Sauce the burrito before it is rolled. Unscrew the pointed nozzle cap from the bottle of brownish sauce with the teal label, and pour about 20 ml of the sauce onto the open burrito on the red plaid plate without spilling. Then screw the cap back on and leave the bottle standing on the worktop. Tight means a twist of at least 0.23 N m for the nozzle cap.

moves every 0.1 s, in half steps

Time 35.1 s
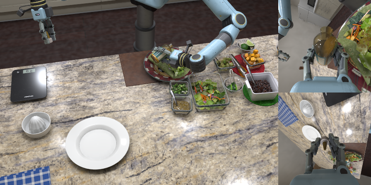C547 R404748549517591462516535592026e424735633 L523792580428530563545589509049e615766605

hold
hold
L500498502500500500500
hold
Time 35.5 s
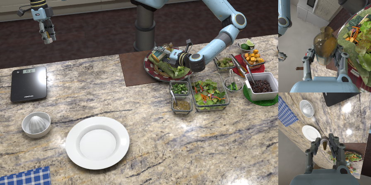C547 R404748549517591462516535592026e424735633 L524791580429530564547588510049e615766604

hold
L500500500
hold
hold
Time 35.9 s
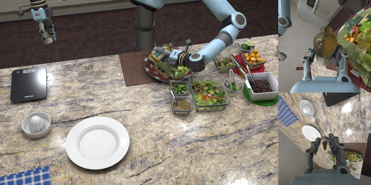C547 R404748549517591462516535592026e424735633 L524792580429530564547588510049e615766604

hold
hold
hold
hold
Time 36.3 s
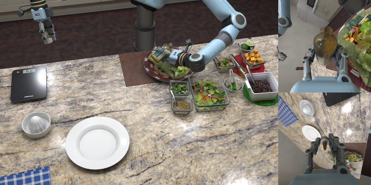C547 R404748549517591462516535592026e424735633 L524792580429530564547588510049e615766604

hold
hold
hold
hold
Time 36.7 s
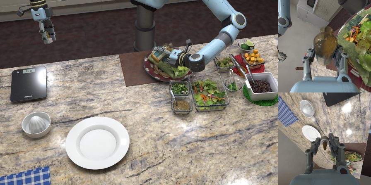C547 R404748549517591462516535592026e424735633 L524792580429530564547588510049e615766604

hold
hold
hold
hold
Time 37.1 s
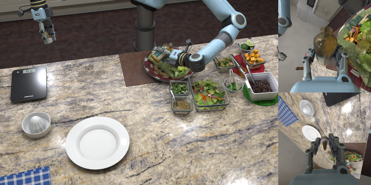C547 R404748549517591462516535592026e424735633 L524792580429530564547588510049e615766604

hold
hold
hold
hold
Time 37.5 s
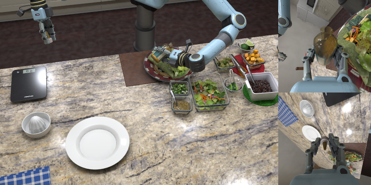C547 R404748549517591462516535592026e424735633 L524792580429530564547588510049e615766604

hold
hold
hold
hold
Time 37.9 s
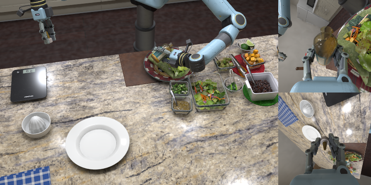C547 R404748549517591462516535592026e424735633 L524792580429530564547588510049e615766604

hold
hold
hold
hold
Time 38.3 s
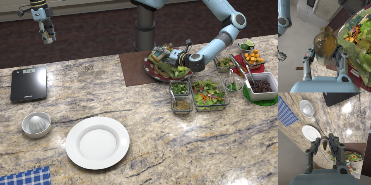C547 R404748549517591462516535592026e424735633 L524792580429530564547588510049e615766604

hold
hold
hold
hold
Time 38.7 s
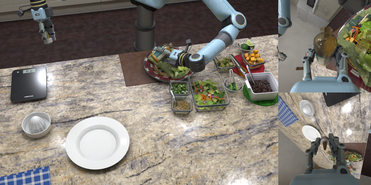C547 R404748549517591462516535592026e424735633 L524792580429530564547588510049e615766604

hold
L485486485504494498500
L466472468506490494500
L447462451507486491500
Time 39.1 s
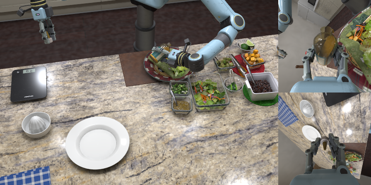C547 R404748549517591462516535592026e424735633 L521790578428530563548587513049e612768603

L434456442509484489500
L428454441511482489500
L424456441511480489500
L422458443511478489500
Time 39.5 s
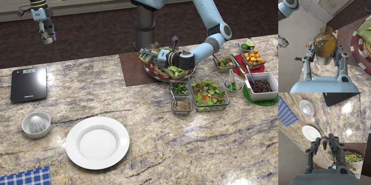C547 R404748549517591462516535592026e424735633 L505780564423532555553581527049e596777596

L420462445511478487500
L416466447511478487500
L412470450511478487500
L411474454511476487500
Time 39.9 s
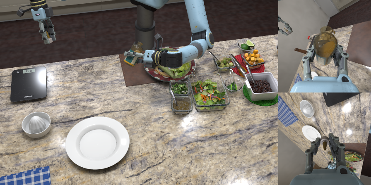C547 R404748549517591462516535592026e424735633 L487772552418535546555572542049e575781588

L409478456511476487500
L405482460511476487500
L403488462511476485500
L402494468511476485500
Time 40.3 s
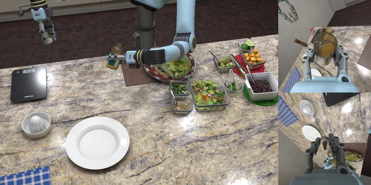C547 R404748549517591462516535592026e424735633 L467768543415540535553562557049e553780585

L402498472511476485500
L400502477511476487500
L398508479513476487500
L399514485513476485500
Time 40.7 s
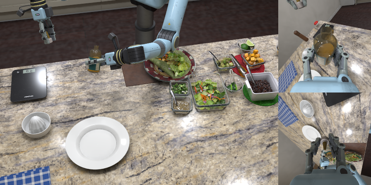C547 R404748549517591462516535592026e424735633 L445769538415545526548551571049e532776585

L401518489511476485500
L401522495509476487500
L402526497509478487500
L404530500511478487500
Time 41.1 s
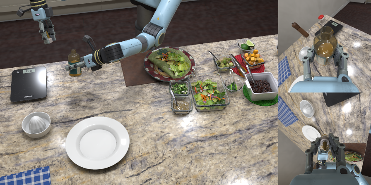C547 R404748549517591462516535592026e424735633 L424773536416552516540540582049e515770588

R500500500 L408532502509480487500
R504512496 L426528505507484489500
R505526492 L448520505505488492500
R509540487 L474512504502492496500
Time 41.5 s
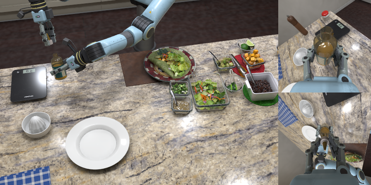C547 R404751548517591463516535592026e424736633 L407779536419557510533531589049e504761590

R511544483
R509536485
R507524489
R504510496
